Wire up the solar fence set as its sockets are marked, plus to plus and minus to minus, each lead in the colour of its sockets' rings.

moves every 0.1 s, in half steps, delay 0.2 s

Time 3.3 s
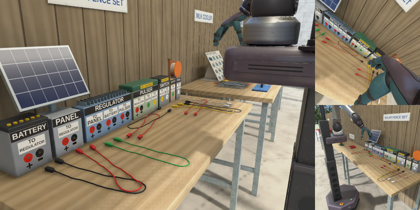C516 R584508531500600500413500550096t515488623i521606624m504606625r487607622l472604602e603399454

hold
B502496505
B508487518
R499500502 B517474536
B526463552
R498504510 B532455562
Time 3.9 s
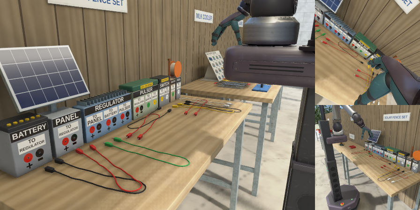C516 R580507533500600500412500547096t515488623i521606624m504606625r487607622l472604602e602399456

B534452567
B533453566
B529459560
B523467548
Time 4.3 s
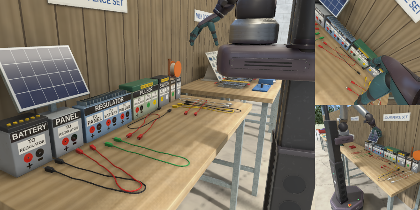C516 R557508553500600500405500530096t515488623i521606624m504606625r487607622l472604602e594399478

B515478531
B506491513
hold
hold
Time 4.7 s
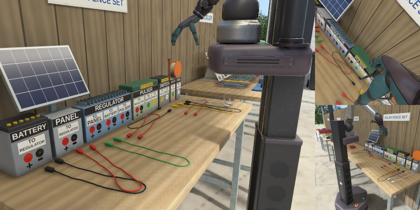C516 R539508562500600500402500518096t515488623i521606624m504606625r487607622l472604602e583399494

hold
hold
hold
hold
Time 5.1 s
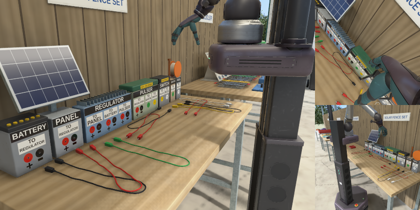C516 R539508561500600500402500518096t515488623i521606624m504606625r487607622l472604602e583399495

hold
hold
R500502497
R500510500e500512500
R500524500e500526500
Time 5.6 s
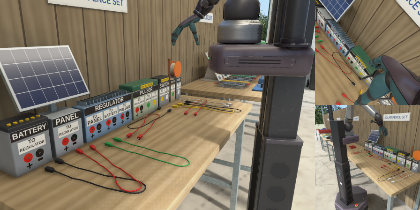C516 R539508561500600500402500518096t515488623i521606624m504606625r487607622l472604602e583399495

R500540500e500542500
R500552497e501550502
R500564497e502556509
R500562497e502554506
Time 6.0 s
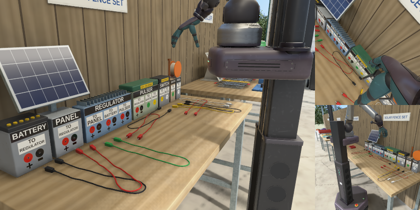C516 R539511561500600500402500518096t515488623i521606624m504606625r487607622l472604602e583402495

R502558499e501554504
R500552500e500552500
R500550500e500552500
R499548498e499550498
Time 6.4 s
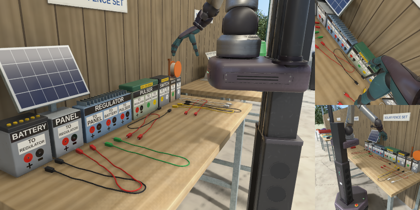C516 R539522561500600500402500518096t515488623i521606624m504606625r487607622l472604602e583412496

R500548497e499550498
R500550497e499550498
R502550499e502552499
R500550500e500552500
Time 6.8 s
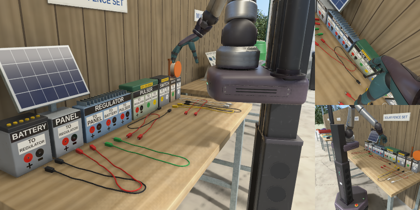C516 R539530561500600500402500518096t515488623i521606624m504606625r487607622l472604602e583421496

R500550500e500552500
R499550498e499552498
R500550497e500552497
R500544497e498550494
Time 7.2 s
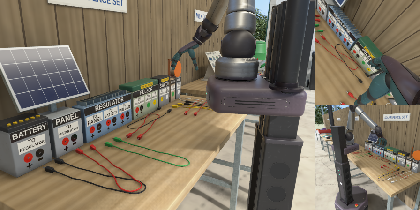C516 R539540561500600500402500518096t515488623i521606624m504606625r487607622l472604602e583430496

R502534499e498544491
Re497528492
hold
hold
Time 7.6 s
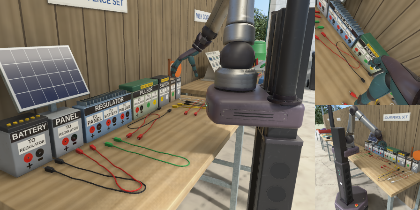C516 R539547561500600500402500518096t515488623i521606624m504606625r487607622l472604602e583438495

hold
hold
Ri498500500m500487500r500495501
Ri496500500m500461491r500472499l501485506
Ri495500500m501444468r501440477l505454502
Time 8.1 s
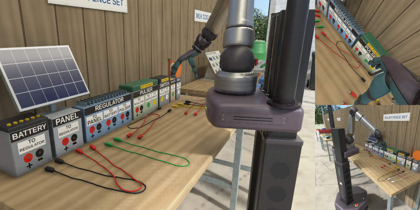C516 R539548561500600500402500518096t515488623i521606624m504606625r487607622l472604602e583440495

Rm502456454r502443452l507438477
Ri498500500m502479462r506470449l506455454
Rm501495481r502494470l504484459
Rr500500489
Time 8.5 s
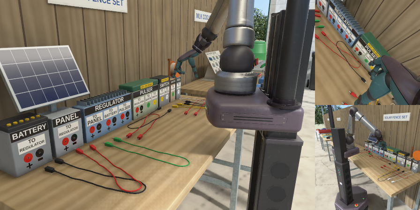C516 R539548561500600500402500518073t515488623i516604624m505548594r489546597l474555602e583440495

Rm500500498l501500495
R499502498l501501498
R495508497499502498500
R488520492496506498500
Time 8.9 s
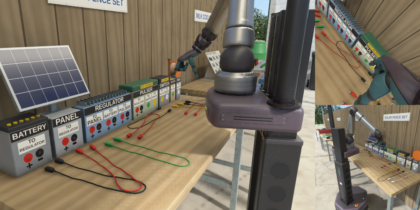C516 R539548561500600500402500518072t515488623i515606624m506543575r490540566l478538561e583440495

R478536485492512496500e502508519
R464554477488518494500e504514530
R452568469487524493500e504518540
R442582459484530492500e500524548
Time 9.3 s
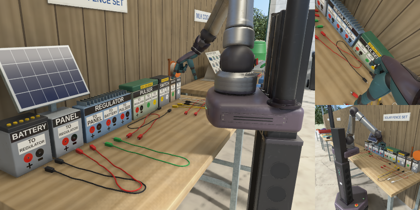C516 R538551560501600498402502521072t515488623i515606624m506544574r490540566l479539560e583440496

R433588448484536492500e498528555
R423590436483538495500e494534561
R416586423486540498500e491538566
R412580414488542502500e488544568
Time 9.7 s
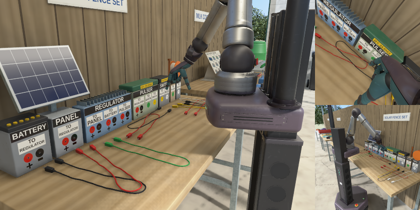C516 R530562555504599489406508534072t515488623i515606624m506544574r490540566l479539560e583444504

R408568407491542507500e485548571
R406552401491542515500e481554569
R409536398489542522500e478556566
R415520396488540527500e476558563
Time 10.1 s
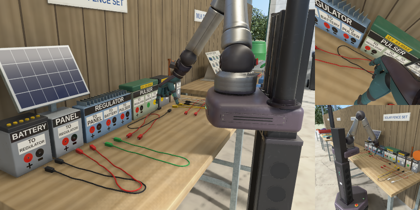C516 R514579540500598479418512557072t515488623i515606624m506544574r490540566l479539560e581451516

R420504400489538531500e475558558
R429490403487536536500e474556551
R439478413487532536500e475552545
R450472424486526534500e476546537
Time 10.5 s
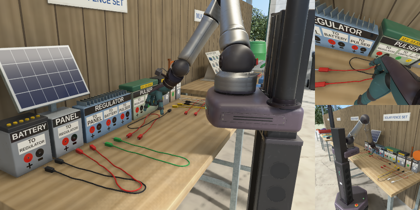C516 R498583522481595475433506574072t515488623i515606624m506544574r490540566l479539560e576461527

R460470437486522531500e481540531
R470474450487516526500e483534524
R480480465491512517500
R489488480495508509500
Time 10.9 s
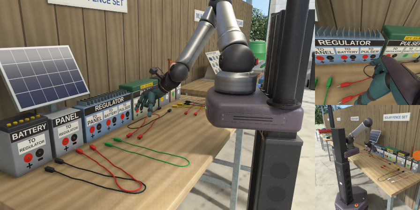C516 R487579509459587473446501584072t515488623i515606624m506544574r490540566l479539560e572468533

hold
hold
R502498499
hold
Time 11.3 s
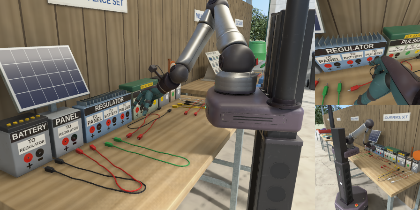C516 R484576504451582472451500587072t515488623i515606624m506544574r490540566l479539560e570471535

hold
hold
hold
R503498498
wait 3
R491508507500494500500t500504501i500496501
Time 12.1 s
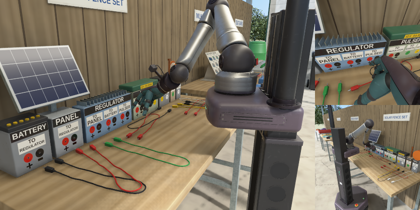C516 R484576504451582472451500587072t515488623i515606624m506544574r490540566l479539560e570471535

R480516513500488500500t500512502i500489502
R475524517498476501500t500512501i500486501
R477524516498468501500t500512500i500487500
R482524512500460503500t500510500i500489500
